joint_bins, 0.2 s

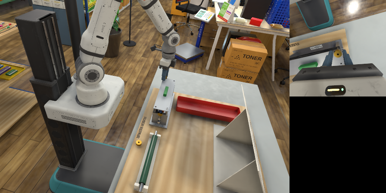R joints -36 15 127 0 38 46, 384 234 141, 1 0 -100, 18 98 0, 32. Torso joints 484. Base. Camera 439 -695 733, -13 77 -63, 97 23 7

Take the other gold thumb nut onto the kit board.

129 128 128 130 128 211 74 128 128 128 128
